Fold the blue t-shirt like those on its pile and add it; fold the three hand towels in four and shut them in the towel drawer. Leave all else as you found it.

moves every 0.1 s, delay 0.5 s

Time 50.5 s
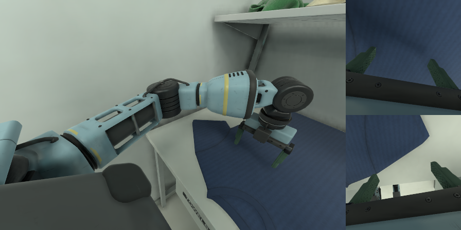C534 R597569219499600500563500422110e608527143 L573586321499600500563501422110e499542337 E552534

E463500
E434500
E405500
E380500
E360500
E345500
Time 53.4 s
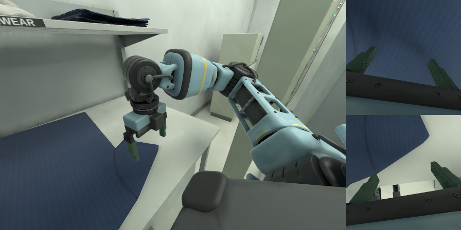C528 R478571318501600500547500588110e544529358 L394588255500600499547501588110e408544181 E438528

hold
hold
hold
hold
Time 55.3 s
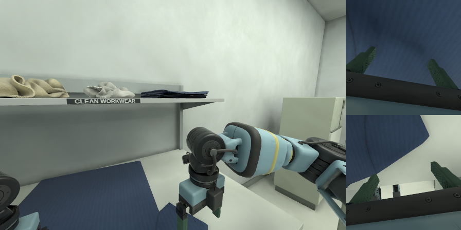C506 R530579317500600499587500550110e607537316 L425597309500600499587501550110e398552239 E470506

hold
hold
hold
hold
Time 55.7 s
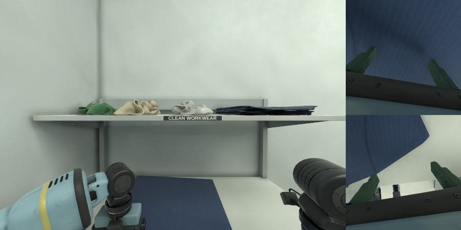C500 R569582295500600499600500503110e636540257 L473599337499600499600501502110e415555288 E498500

hold
E506502
E525506
E554512
E586518
E614524
E636529
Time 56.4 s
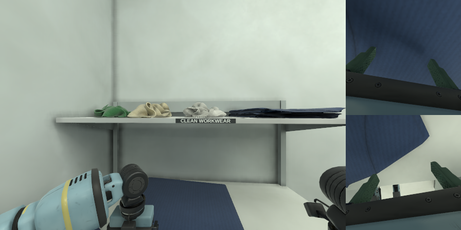C500 R571582293500600499600500500110e637540253 L477599338499600499600501499110e417555291 E500500

E649532
E653533
E647532
E631528
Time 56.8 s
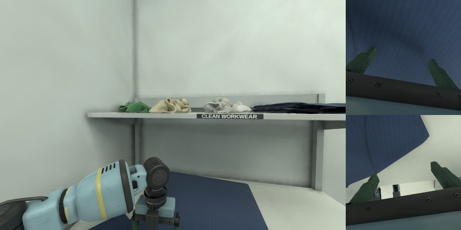C502 R582581279500600499598500481110e639539228 L498598341499600499598501480110e431554306 E511502

E606523
E575516
hold
hold
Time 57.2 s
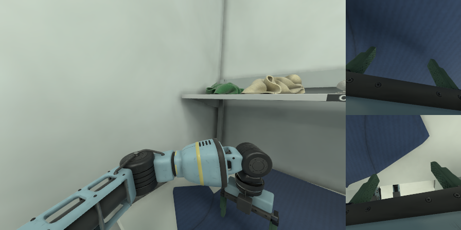C511 R597578216499600500563500422110e607536140 L573595318499600500562501422110e499551335 E552511

hold
hold
hold
hold
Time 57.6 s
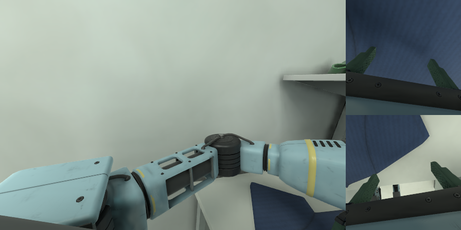C516 R583576178499600500522500403110e559533105 L606593280499600500522501402110e546549327 E577517

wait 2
L500501500
R500501500e500498500 Le499499500
Re499495500
Re499495500 Le499496499
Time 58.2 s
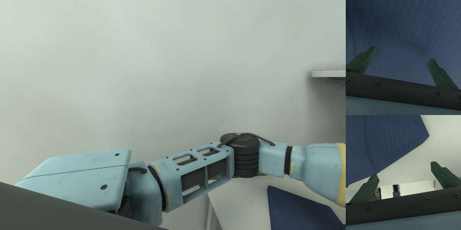C517 R581575175499600500519500402110e555533103 L608593276499600500518501402110e550548325 E580517

Re499496499 Le499495499
Re499494499 Le498494499
Re499492499 L500501500e498494499
Re498491500 Le498493499
Re499490500 Le498492499
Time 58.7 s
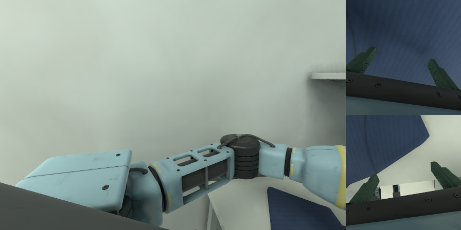C517 R582578175499600500519500402110e555534103 L608595276499600500518501402110e550550325 E580517

Re499489500 L500501500e498491498
Re499488500 Le498490498
Re499489500 Le498491498
R500501500e499489500 Le498491498
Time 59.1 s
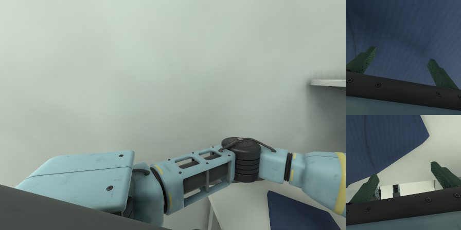C517 R583583175499600500519500402110e556537103 L610600276499600500518500402110e551552325 E580517

Re499489500 L500501500e498491497
Re499487501 Le498490497
Re500487501 Le498490497
Re500488501 Le498491496
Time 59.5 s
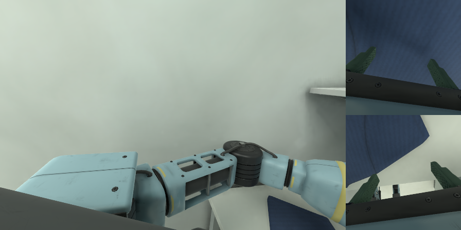C517 R585591176499600500519500402110e557539103 L612608277499600500518501402110e552556325 E580517

Re500487501 Le497490496
Re500485502 Le497488495
Re500484502 Le497488494
Re500484502 Le497487493
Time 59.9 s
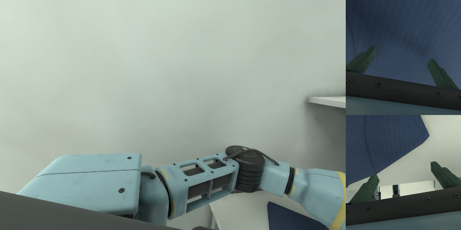C517 R587599176499600500519500402110e559542103 L614616277499600501518501402110e553560324 E580517

Re500484503 L500501500e497487492
Re500484503 Le497487491
Re499483504 Le496487490
R500500500e499482505 Le496486488
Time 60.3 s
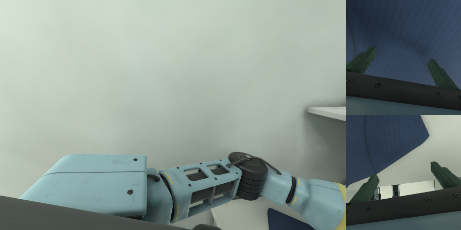C517 R590610177499600500519500402110e562545105 L617627278499600500518501402110e555565322 E579517

R501500499500500500500e499482505 L500500500e495486486
R500500499e499483506 Le495487484
Re499485505 Le495489485
Re499488505 L500500500e496491487
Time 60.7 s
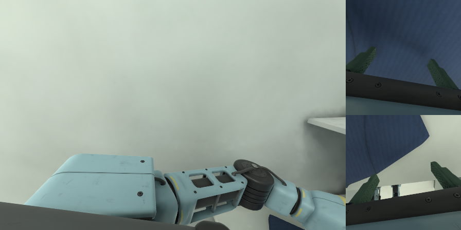C517 R594621178499600500519500402110e566549107 L621638279499600500518501402110e558570319 E579517

Re499490504 Le496493488
R500498500e498491503 Le496493489
Re498493503 L501497500e497494490
R500499500 Le498496492
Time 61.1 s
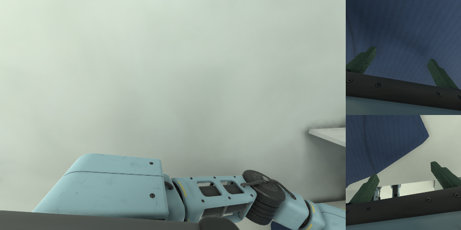C517 R601632179499600500519500402110e572552110 L627649280499600500518501402110e562575314 E580517

R501498500
hold
hold
R500498500
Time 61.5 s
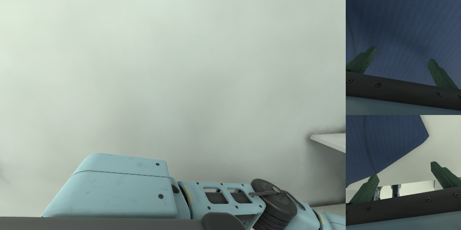C517 R605637179499600500519500402110e575554113 L632654281499600500518501402110e564578309 E580517

hold
hold
hold
E490500
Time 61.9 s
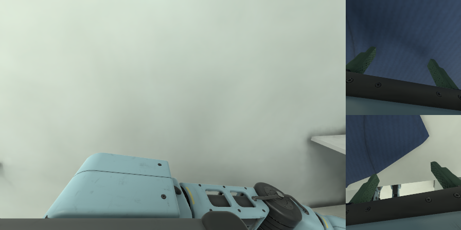C517 R606638180499600500519500402110e576554113 L632655281499600500518501402110e564578308 E579517

E470500
E443500
E414500
E388500
E365500
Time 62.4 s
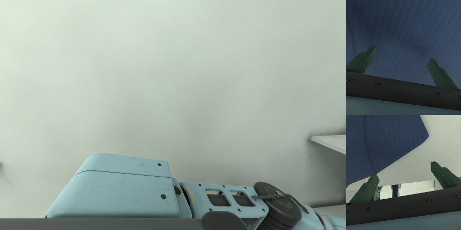C517 R606638180499600500520500402110e577554114 L632655282499600500519501402110e564578309 E579517

E348500
E337500
E333500
E334500
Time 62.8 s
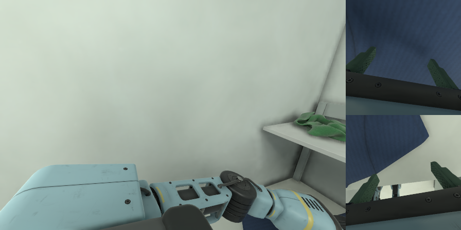C517 R616638215499600500550500413110e609554143 L608655320499600500549501413110e535578324 E560517

E342500
E356500
E376500
E401500
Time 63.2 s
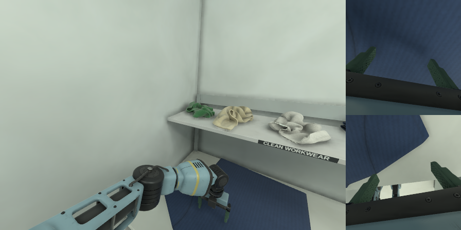C517 R598638289499600499594500465110e639554229 L526655365499600500594501465110e466578321 E521517

E429500
E459500
hold
hold
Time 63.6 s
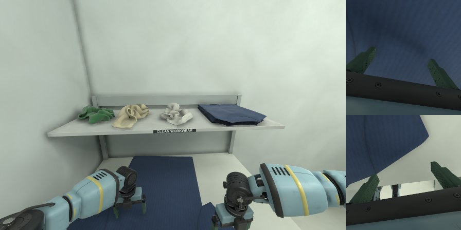C517 R541638334500600499595500530110e610554311 L438655349500600499596501529110e418578278 E483517

hold
hold
hold
hold
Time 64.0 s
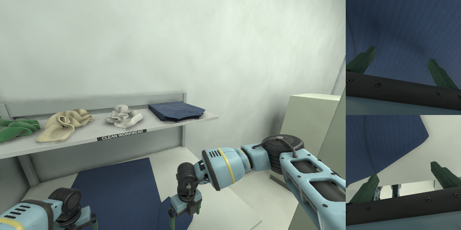C517 R514637339500600499585500552110e587554334 L410655329500600499586501551110e408578256 E469517

E502502
E517519
E543548
E571579
E589598
E589598
E570577
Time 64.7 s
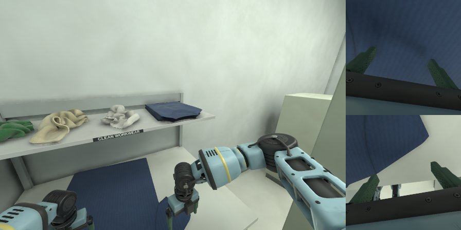C517 R514637339500600499585500552110e587554335 L410655329500600499586501552110e408578255 E469518

hold
hold
hold
hold
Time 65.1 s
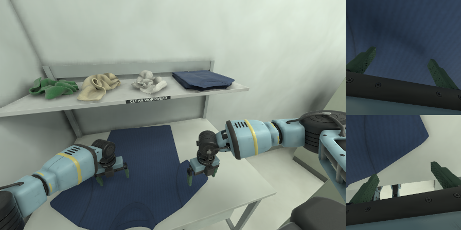C533 R541631335500600499595500530110e610548313 L437649350500600499596501529110e417572279 E483533

hold
hold
hold
hold
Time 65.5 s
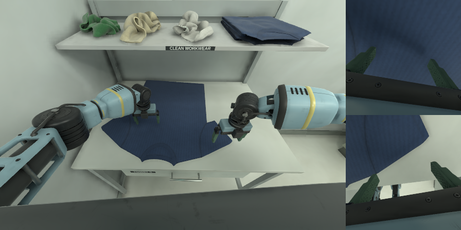C548 R565626327500600499600500507110e627543289 L468644366499600499600501506110e432567302 E497548

hold
B501498502
L500500499 B501497503
L501500499500501500500 B501496504
B502495505
L499500499500501500500 B503494506
L500500499500502500500 B503493506
B503492507
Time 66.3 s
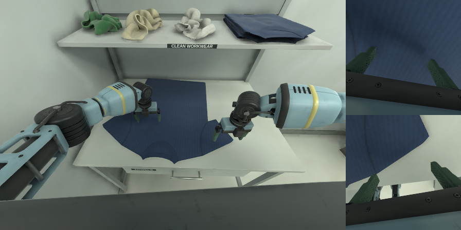C548 R565626327500600499600500507110e628543289 L468644366500600499600500506110e432567302 E497549

L500500498500501500500 B503492508
L500500498500502500500 B503491509
L499500498500502500500 B504490510
L500500498500502500500 B504489511
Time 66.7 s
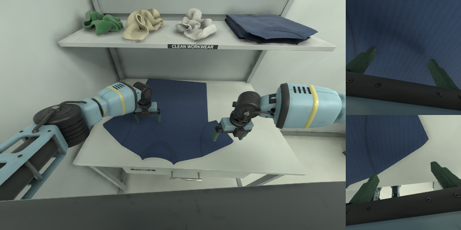C548 R565626327500600499600500507110e627543289 L468643366500600499600500505110e431567302 E497549

L501500498500502500500 B505488511
L500500498500503500500 B505488512
L500500498 B505488513
L500500497500502500500 B505487513
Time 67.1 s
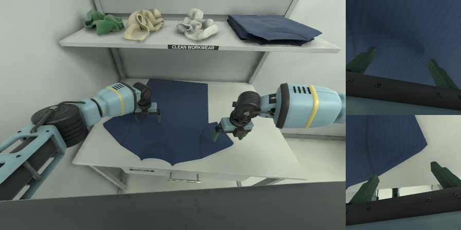C548 R565626327500600499600500507110e628543290 L468644365500600499600500501110e430567302 E497549

L500500497500503500500 B505486513
L500500497500503500500 B506485514
L500500497500503500500 B506485515
L500500498500503500500 B506485515
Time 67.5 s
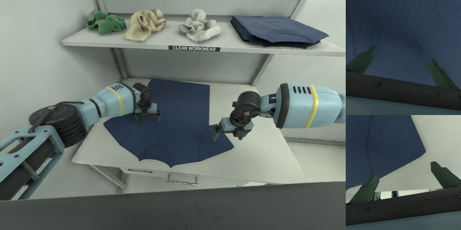C548 R565626327500600499600500507110e627543290 L468644364500600500600500498110e429567301 E497549

L500500497500503500500 B506485515
L500500497500503500500 B506485515
L500500497499503500500 B506485515
L500500497499503500500 B506484515
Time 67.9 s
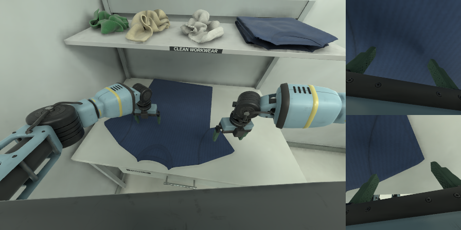C548 R565626327500600499600500507110e628543290 L468643362500600500600500494110e427567301 E497549

L500500497500503500500 B506484515
L499500497500503500500 B506484515
L499500497500503500500 B507485515
L499500497500503500500 B506485515
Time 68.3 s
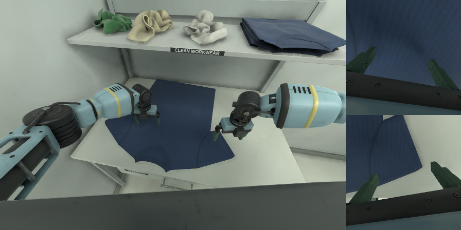C548 R565626327500600499600500507110e628543290 L468644361500600500599500489110e426567301 E497549

L500500498500503500500 B506485515
L500500497500502500500e500497499 B506486514
L500500497500502500500 B506486514
L499500498500503500500 B505486513
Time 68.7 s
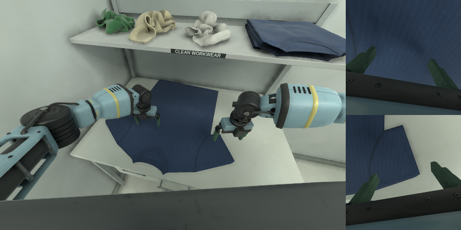C548 R565626327500600499600500507110e628543290 L468643360500600499599500484110e424567301 E497549

L499502497500503500500 B505487513
L500499498500502500500 B505488512
L499499498500502500500 B505488512
L499500498500502500500 B504489511
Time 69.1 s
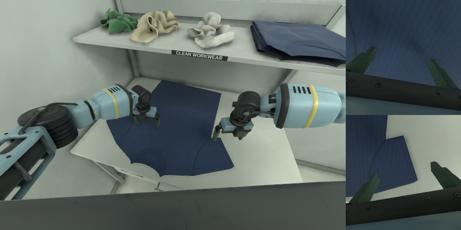C548 R565627327500600499600500507110e627543289 L468644359499600499598500481110e423566301 E497549

L499500498500502500500 B504490510
L500500498500502500500 B504490510
L500500498500502500500 B504491509
B503492508
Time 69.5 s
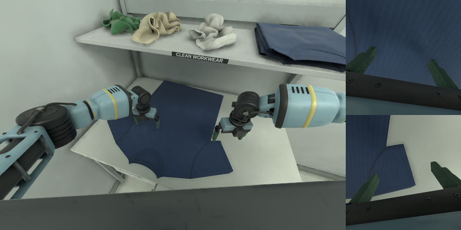C548 R565627328500600499600500507110e627543290 L468644358500600499597500477110e422566300 E497549

L499500499500501500500 B502493507
L499500499500501500500 B502493506
L499500499500501500500 B502494505
L500500499500501500500 B502496504
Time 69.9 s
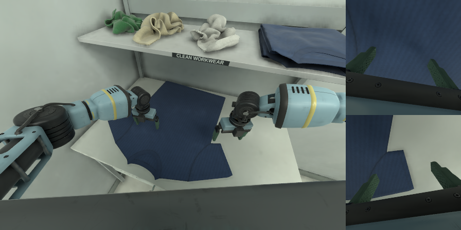C548 R565627328500600499600500507110e627543290 L467644357500600499596500474110e421566300 E497549

B502497503
B501498502
hold
hold
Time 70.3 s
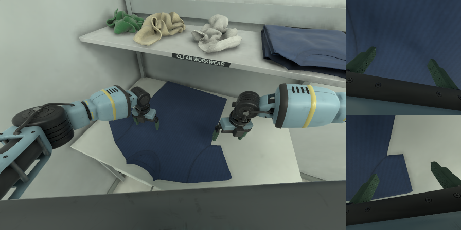C548 R565627328500600499600500507110e627543290 L467644357500600500596500472110e421566300 E497549

hold
hold
hold
E488508
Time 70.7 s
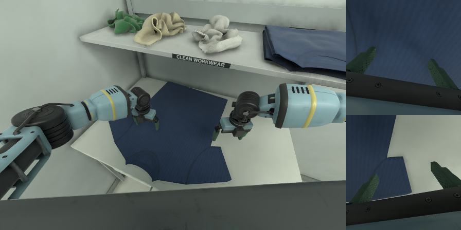C548 R565627327500600499600500507110e627543289 L467644356500600499596500471110e420566300 E497549

E466521
E446533
E444534
E461523
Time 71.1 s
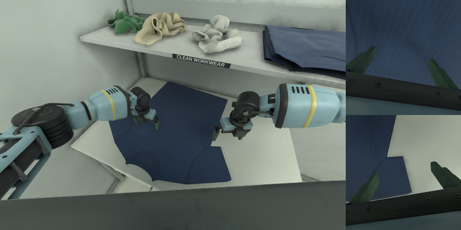C548 R565627327500600499600500507110e627543289 L467644356500600499596500471110e420566300 E497549

hold
hold
hold
hold
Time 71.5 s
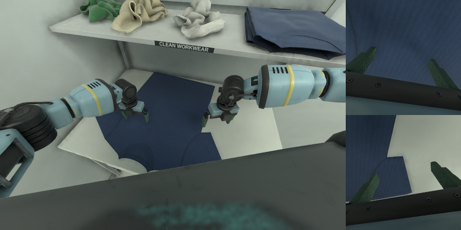C555 R547625339500600499597500524110e615541312 L445642349500600499599500489110e410564285 E487555

hold
hold
L503499496
L507497492500501500494
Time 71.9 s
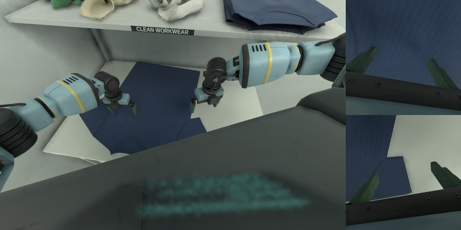C557 R540624342500600499595500531110e609541320 L437642345500600499600500496110e406564279 E483557

L511495489
L514495485500501500495
L518495481500502500500
L521494479500502500494
L524494476500503500500
L526495473500503500493e496497498
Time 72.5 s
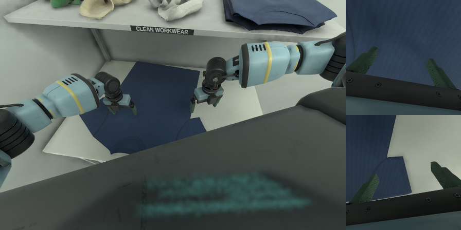C557 R540624342500600499595500531110e609541320 L440640343500600500600500495104e405563278 E483557

L527497471500503500500e498498499
L529497471500503499493
L530499469499503499500
L530500469500503500494
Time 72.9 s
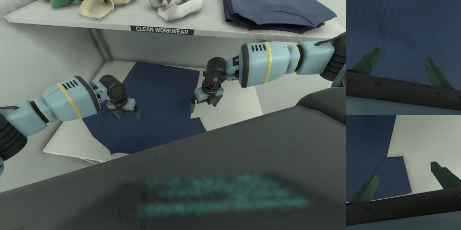C557 R540624342500600499595500531110e609541320 L450638333500600500600500491093e402563277 E483557

L530502469500503500500e508503504
L530503470499503500495
L529505471499503500500
L527507473500504500496
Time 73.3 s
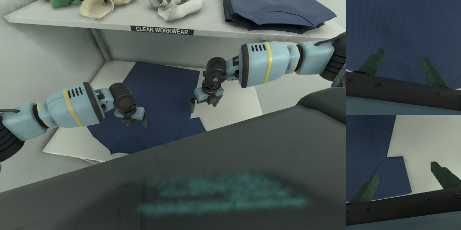C557 R540625342500600499595500531110e609541320 L462637320500600500599500487079e402563276 E483557

L524507475500503500500
L521507478500502500500
L518507481500502499500
L516507484500502499496
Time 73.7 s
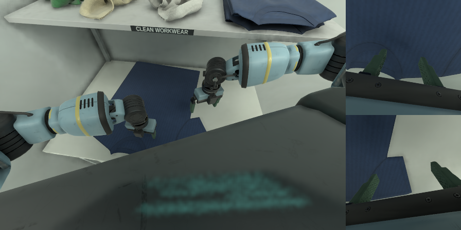C557 R540625342500600499595500531110e609541320 L476638307500600500598500482068e406566278 E483557

L512506488500502500500e510503504
L509504491
hold
L501500498
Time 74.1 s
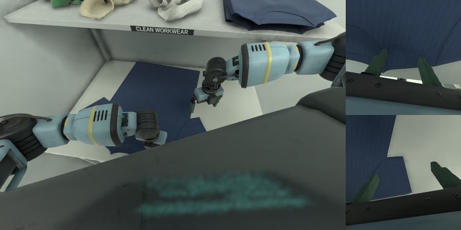C557 R540625342500600499595500531110e609541320 L485641297500600500598500479064e412570280 E483557

hold
hold
L500501500
L500502500
